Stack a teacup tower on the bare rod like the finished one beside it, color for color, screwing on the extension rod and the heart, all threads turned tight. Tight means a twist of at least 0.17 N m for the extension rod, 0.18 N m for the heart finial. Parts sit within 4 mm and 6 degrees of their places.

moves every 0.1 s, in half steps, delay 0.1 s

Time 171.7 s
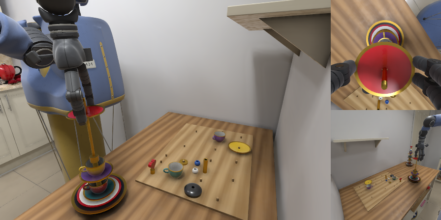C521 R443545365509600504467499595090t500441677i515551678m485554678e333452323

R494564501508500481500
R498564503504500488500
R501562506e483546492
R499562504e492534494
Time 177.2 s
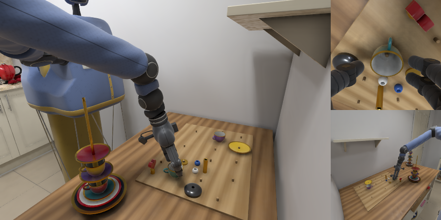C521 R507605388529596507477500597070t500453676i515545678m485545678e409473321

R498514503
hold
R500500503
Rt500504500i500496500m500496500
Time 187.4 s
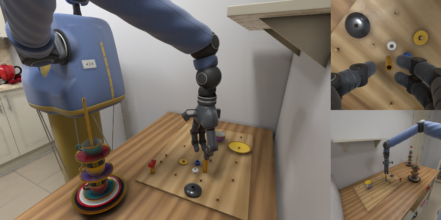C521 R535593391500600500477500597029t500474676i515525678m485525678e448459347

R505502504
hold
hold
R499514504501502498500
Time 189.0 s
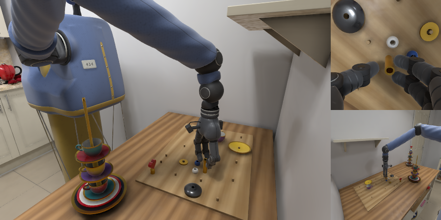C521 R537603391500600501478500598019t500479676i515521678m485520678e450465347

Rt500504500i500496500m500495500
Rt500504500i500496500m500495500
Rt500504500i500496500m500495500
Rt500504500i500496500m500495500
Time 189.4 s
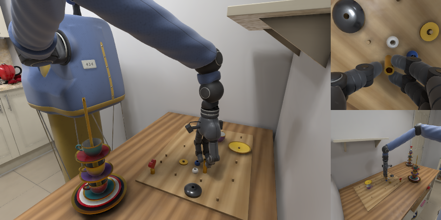C521 R537603391500600501478500598009t500484676i515516678m485514678e450465347

Rt500504500i500496500m500494500
Rt500499500i500501500m500494500
Rt500502499i500499499m500498499
Rt500505498i500497499m500497498
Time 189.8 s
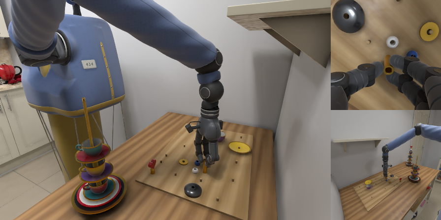C521 R537603391501600501478500598006t500484677i515515678m485510679e450465347

Rt500506498i500496499
Rm500497498
Rt500505498i500496499m500496498
hold
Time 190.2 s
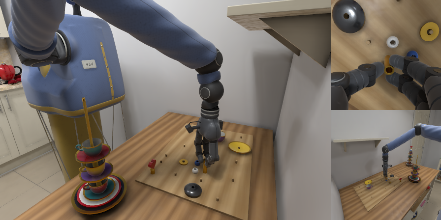C521 R537603391500600501478500598004t500486676i515514678m485511678e450465347

hold
R500486503
R500476503
R499470502
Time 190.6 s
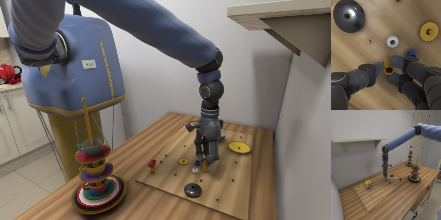C521 R537601391501600501478500598003t500487676i515514678m485511678e450463347

R498468503
R492458501498500499500
R480446500498500496500t500506498i500496498m500495498e472468491
R459430494498500496500i500495498e449456481
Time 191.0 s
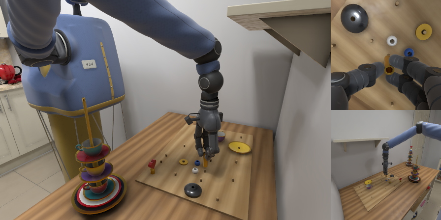C521 R535592391502600500478501598003t500487676i515514678m485511678e446458345

R440422486498500496500t500507497i500494498m500494498e431452471
R428420482
R426420481
R428420482500500503500
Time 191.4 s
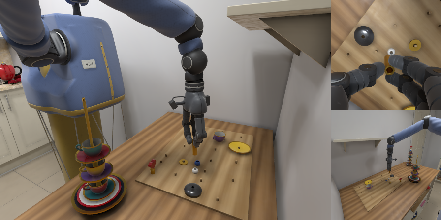C521 R521576387505600499478502598002t500487676i515513678m485510678e429447339

R427420483501500506500e422458480
R425420482e420458483
R425420479501500506500e417464483
R425422479503500505500e417468486
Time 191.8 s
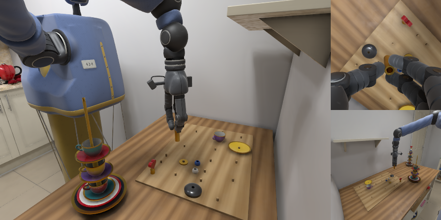C521 R505559382503600499478502597002t500487676i515513678m485510678e410438335

R426422481503500505500
R426422481
R425422479499500504500
R422422480e412476495
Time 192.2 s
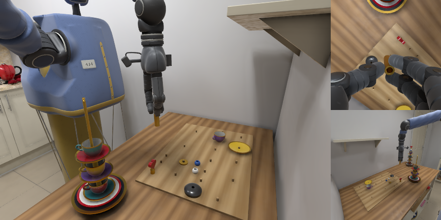C521 R486541376501600500478500597002t500487676i515513678m485510678e390432332

R424424481e410480495
R422426480500500503500e408486497
R419428480e407492496
R416432478e406498497
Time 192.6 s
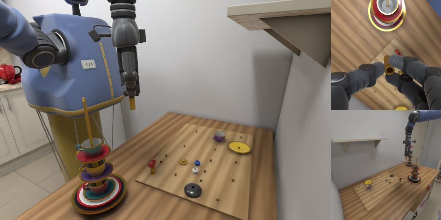C521 R471527372502600501478500597002t500487676i515513678m485510678e369428331

R414438476e407502499
R416448478e408500504
R419458477e408488514
R431474481e420488518
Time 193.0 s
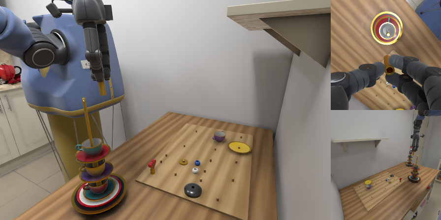C521 R453516366501600501478500597002t500487676i515513678m485510678e348427333

R446486488e439494513
R469496494e465500506
Re487502500
R499498502
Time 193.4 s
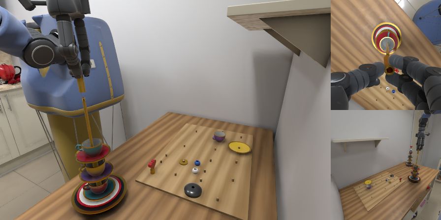C521 R446515364501600501478500597002t500487676i515513678m485510678e340426335

hold
hold
hold
R499496504
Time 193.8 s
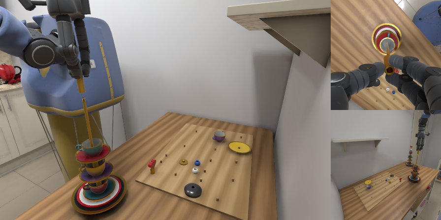C521 R445515364500600500478500597002t500487676i515513678m485510678e340426335

R499496504
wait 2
R500504503503500502500
R502512504506500505500
R505514504506500505500
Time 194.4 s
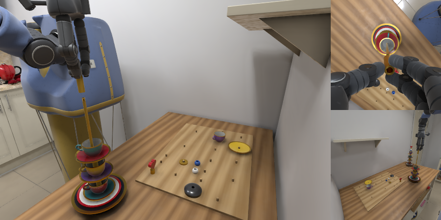C521 R446516364499600502478498597002t500487676i515513678m485510678e342427335

R503514502
R500512503502500501500
R496514505t500504499i500497499m500496499
R499528504e497516490
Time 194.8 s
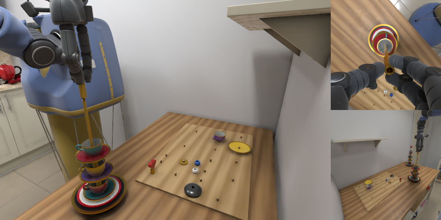C521 R446520364497600505478495597002t500487676i515513678m485510678e343428333

R499544504e498522486
R499556504m500496498e502530481
R500560503500500497500e500538477
R499562502501500493500e485550473
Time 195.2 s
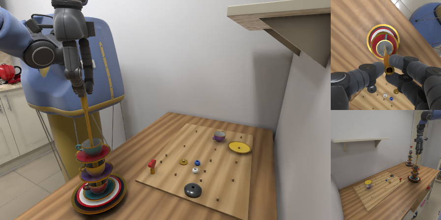C521 R446530364497600505478495597002t500487676i515514678m485510678e345433330

R496562502503502487500t500506498i500495499m500495498e462566470
R493560502506502477500t500506497i500495498e425592469
R493554502507500468500t500506497m500495498e394610473
R493552502507502465500t500506497e394618480
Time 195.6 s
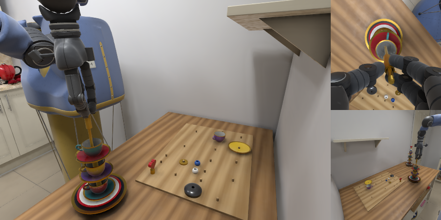C521 R446544364509599508478494597002t500488676i515514678m485510678e331449325

R495556503505502471500t500507497i500494498m500494498e412620482
R499556504504500482500e447602484
R502552504e478576486
R502538504e493552489
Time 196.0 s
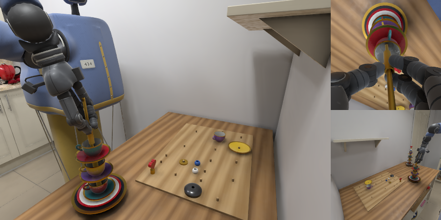C521 R445558364525596512477494597001t500488676i515514678m485508678e322468321

R502522504e491538493
R500508503
Rt500505498i500495498m500497498
Rt500502499i500498499m500499499
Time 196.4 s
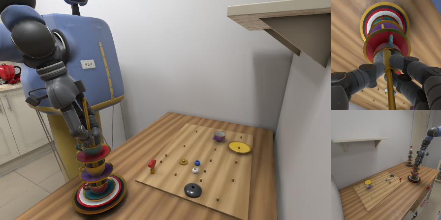C521 R445561364525596511477494597001t500488676i515514678m485508678e321471320

Rt500499500i500501500m500501500
Rt500498500i500502500m500502500
Rt500497500i500503500m500503500
Rt500496500i500504500m500505500
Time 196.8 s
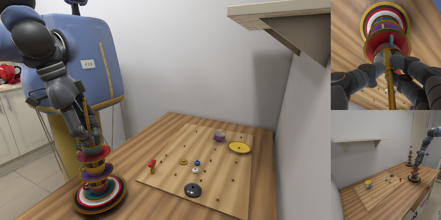C521 R445561364526596511477495597005t500486676i515516678m485510678e321471320

Rt500492500i500509500m500514500
Ri500509501m500513500
Ri500504501m500508500
Ri500499500m500502500
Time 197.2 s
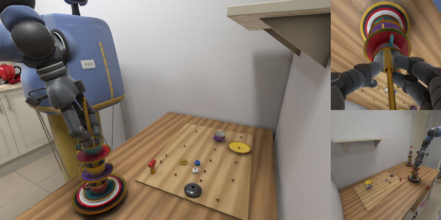C521 R445561364526596511477495597023t500478676i515524678m485522678e321471320

Rt500499501m500499500
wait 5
R500498503
hold
R500498503
hold
hold
R500472503e494518498
